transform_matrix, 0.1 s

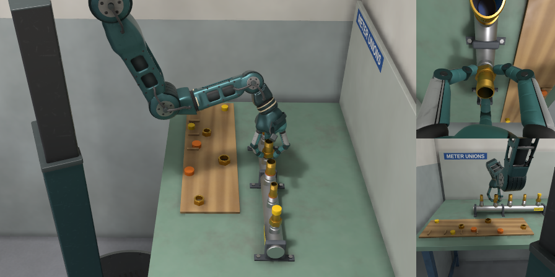R 498 -122 925, 0 1 -100, -62 78 1, 34, tips 0 -26 151, 22 13 151, -22 13 151. Base. Camera -158 -1288 1960, 29 75 -60, 93 -36 0
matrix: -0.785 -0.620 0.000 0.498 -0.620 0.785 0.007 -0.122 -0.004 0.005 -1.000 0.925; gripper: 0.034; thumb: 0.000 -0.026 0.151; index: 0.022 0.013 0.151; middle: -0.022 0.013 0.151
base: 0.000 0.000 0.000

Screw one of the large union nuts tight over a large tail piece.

matrix: -0.987 -0.158 0.001 0.498 -0.158 0.987 0.006 -0.122 -0.002 0.005 -1.000 0.926; gripper: 0.019; thumb: 0.000 -0.020 0.149; index: 0.012 0.007 0.147; middle: -0.012 0.007 0.147
